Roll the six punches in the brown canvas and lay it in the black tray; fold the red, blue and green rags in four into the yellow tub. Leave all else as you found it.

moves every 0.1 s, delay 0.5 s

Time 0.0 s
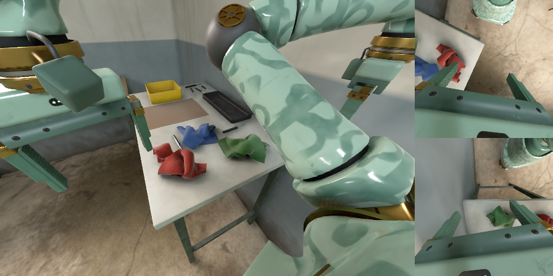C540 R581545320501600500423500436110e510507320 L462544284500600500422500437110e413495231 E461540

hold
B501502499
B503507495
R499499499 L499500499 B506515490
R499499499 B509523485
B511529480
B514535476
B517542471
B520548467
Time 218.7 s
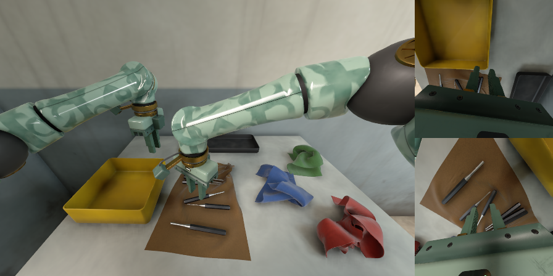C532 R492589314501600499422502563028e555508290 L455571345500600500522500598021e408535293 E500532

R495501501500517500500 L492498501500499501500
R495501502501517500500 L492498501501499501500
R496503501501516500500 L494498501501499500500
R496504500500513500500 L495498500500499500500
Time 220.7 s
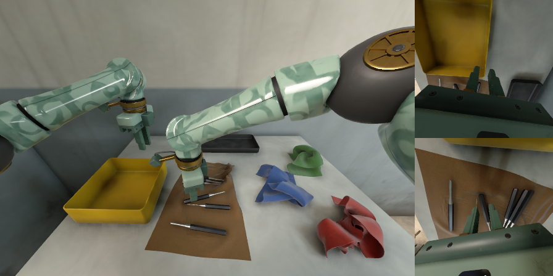C532 R488595316501600499473501596023e546507288 L447569346500600500517500598021e405534291 E500532

R504503500
R503504500501500500500
R502505500
R501505500
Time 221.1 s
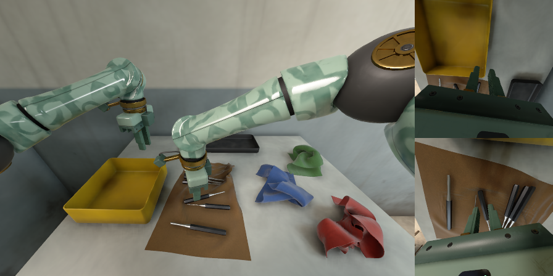C532 R491595317500600499472501596020e549507289 L447569346500600500517500598021e405534291 E500532

R500505500
R500505499
R500504499
R500503499
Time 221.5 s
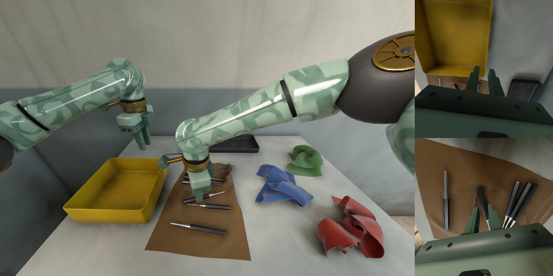C532 R492597317500600500472500596020e550508289 L447569346500600500517500598021e405534291 E500532

R500502500
hold
hold
hold
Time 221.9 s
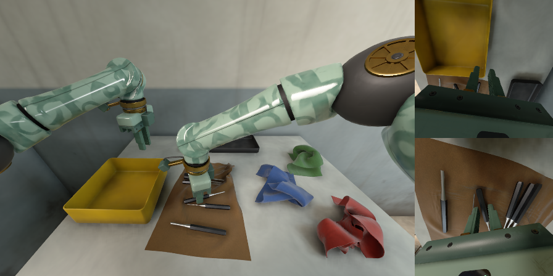C532 R492600317500600500472500596020e550509290 L447569346500600500517500598021e405534291 E500532

hold
hold
hold
R500498499
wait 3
R501500500500500500495
hold
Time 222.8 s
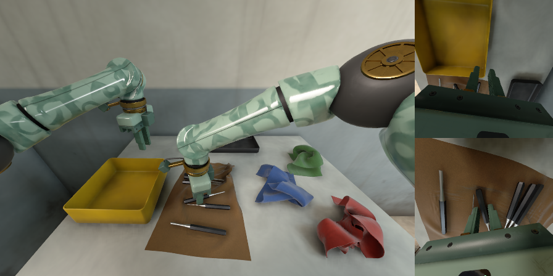C532 R492600317500600500472500596020e549509290 L447569346500600500517500598021e405534291 E500532

R500500499500500500495
R500499499
R500499499500500500496
hold
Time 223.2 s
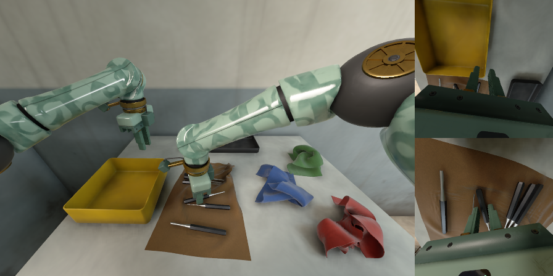C532 R492600317500600500472500596020e549509290 L447569346500600500517500598021e405534291 E500532

hold
hold
R500493500
R499486500
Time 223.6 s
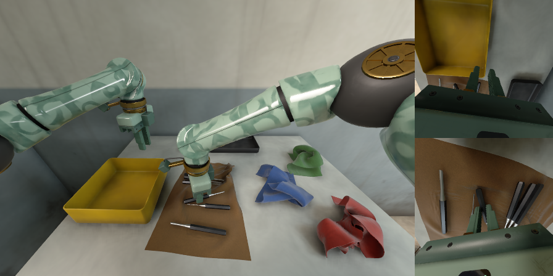C532 R492600317500600500472500596012e550509290 L447569346500600500517500598021e405534291 E500532

R499478499500499500500
R500475498500497500500
R502482498500492500500
R504492496500487500500e506497499
R505497496500483500500e507499500
R505498495500483500500e509502502
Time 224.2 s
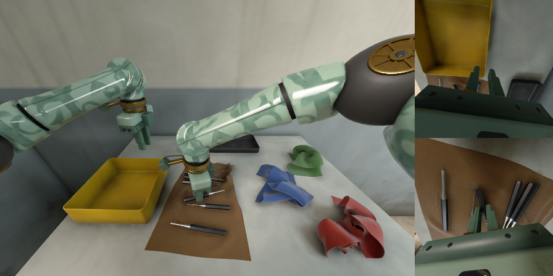C532 R492598317500600500472500596012e550508289 L447569346500600500517500598021e405534291 E500532

R505499495500483500500e510505504
R505499495500483500500e509504503
R506499495500483499500
R505499495499483499500
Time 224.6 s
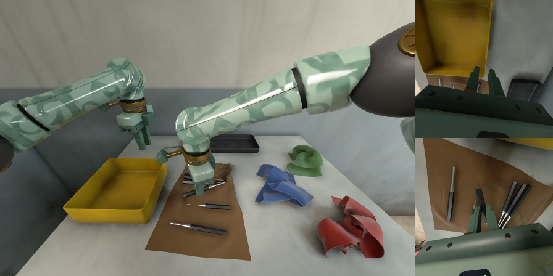C532 R493590317500600500461500592012e553505288 L447569346500600500517500598021e405534291 E500532

R505498495499483500500
R505498495500482500500
R505498495500482500500
R505499495500483500500
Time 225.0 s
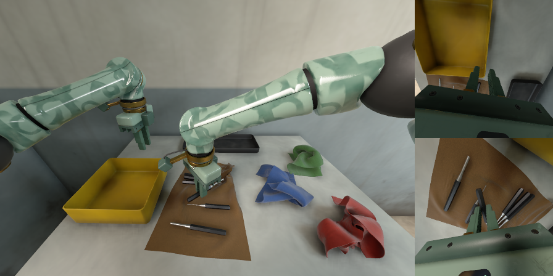C532 R495590315500600500439500579012e557506289 L447569346500600500517500598021e405534291 E500532

R505499496500483500500
R505499496500483500500
R505499495500483500500
R505499495500483500500
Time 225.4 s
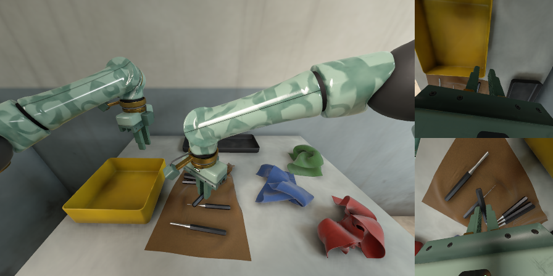C532 R497589313500600500420500561012e561507290 L447569346500600500517500598021e405534291 E500532

R505499495500483500500
R505498495500483500500
R505499495500483499500
R505499495500483499500
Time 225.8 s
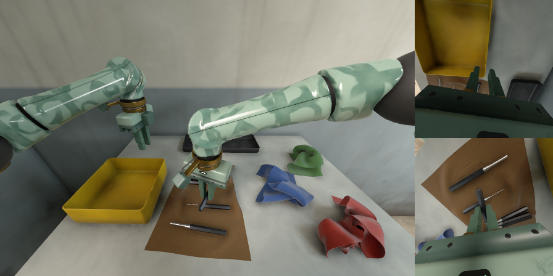C532 R499589311500600500407500538012e565509291 L447569346500600500517500598021e405534291 E500532

R504499496500483500500
R503499497500483500500
R502500497500483500500
R502500497500483500500
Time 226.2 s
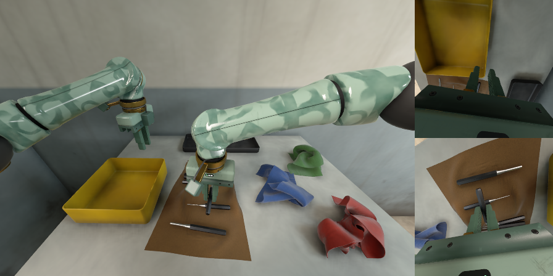C532 R502589309500600500401500513012e569511291 L447569346500600500517500598021e405534291 E500532

R501500498500483500500
R501500498500483500500
R501500498500483500500
R501500497500483500500
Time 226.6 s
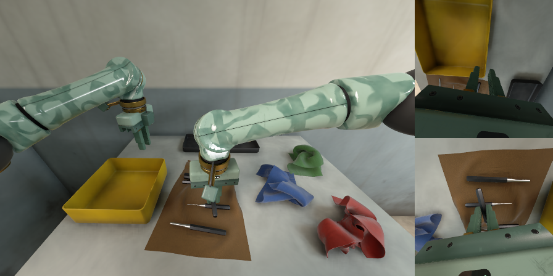C532 R503589308500600500401500487012e571514292 L447569346500600500517500598021e405534291 E500532

R501500498500483500500
R501500498500483500500
R501500498500482499500
R501500497500482500500
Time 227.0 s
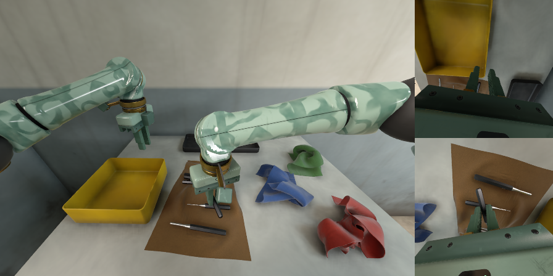C532 R504589307500600500407500462012e573517293 L447569346500600500517500598021e405534291 E500532

R501500497500483500500
R501500498500483500500
R501500498500483500500
R501500498500483500500
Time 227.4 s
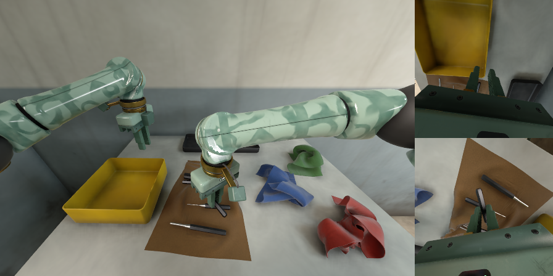C532 R504589306500600500420500440012e575520294 L447569346500600500517500598021e405534291 E500532

R501500498500483500500
R501500498501483500500
R501500498501483500500
R501500497500483499500
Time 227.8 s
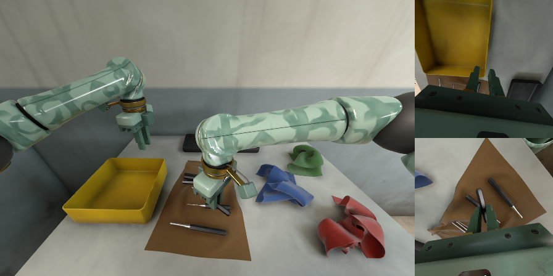C532 R505590306500600500439500421012e576523295 L447569346500600500517500598021e405534291 E500532

R501501497500483499500
R501503498500484500500
R501512498500489500500
R500520499500494500500
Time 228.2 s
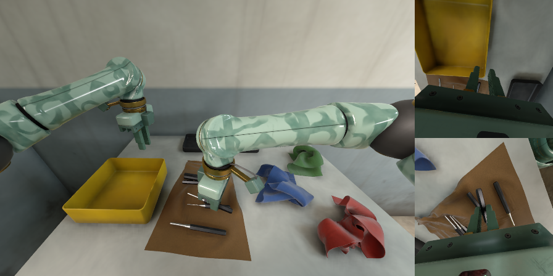C532 R505590305500600500461500408012e577526295 L447569346500600500517500598021e405534291 E500532

R500520499
R500515500
R500508499
hold
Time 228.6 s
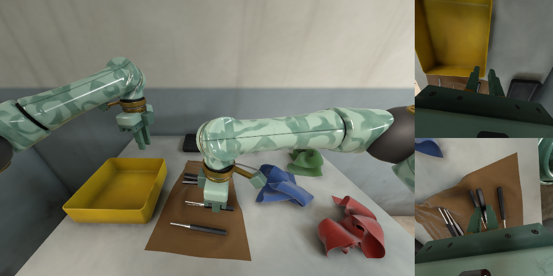C532 R506591304500600500486500401012e578529296 L447569346500600500517500598021e405534291 E500532

hold
hold
hold
R500500500500500500510
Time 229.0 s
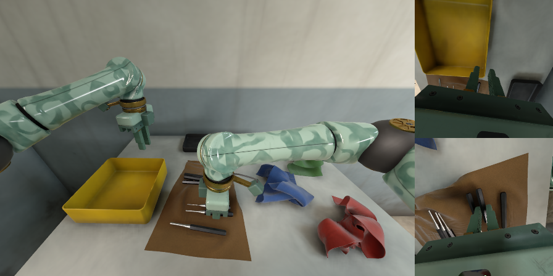C532 R506599304500600500491500400012e577535297 L447569346500600500517500598021e405534291 E500532

R500500500500500500506
hold
hold
hold
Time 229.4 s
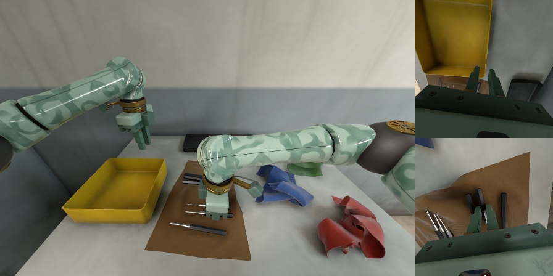C532 R506600304500600500491500400012e577536297 L447569346500600500517500598021e405534291 E500532

hold
hold
R500498499
R500494499
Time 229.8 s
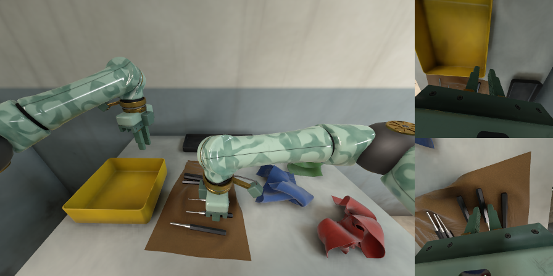C532 R506600304500600500491500400018e577536297 L447569346500600500517500598021e405534291 E500532

R500490499500500500503
R499485495
R498483491500502500504
R495489483500504500500
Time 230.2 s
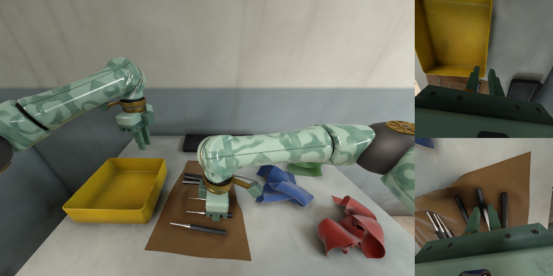C532 R506600304500600500491500400018e577536297 L447569346500600500517500598021e405534291 E500532

R493496477500504500500
R493499479500503500500
R495499486500503500500
R498499493
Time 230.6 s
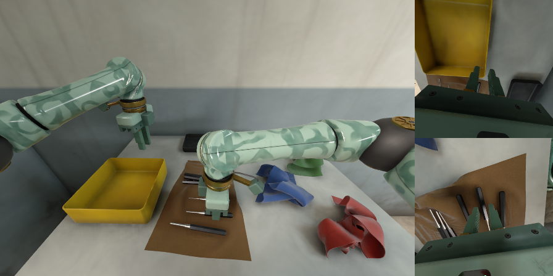C532 R505596304500600500491500400021e577533297 L447569346500600500517500598021e405534291 E500532

hold
hold
hold
R499502499
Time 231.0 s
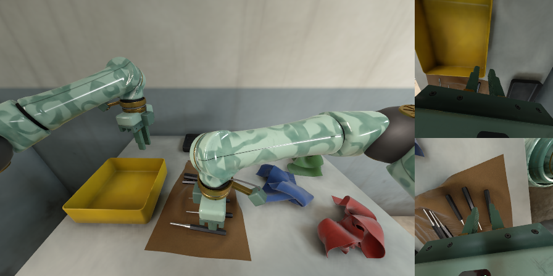C532 R503593296500600500485500401025e575528296 L447569346500600500517500598021e405534291 E500532

R497504499500501500497
R495506499
R494508499500501501500
R496511499
R499512499
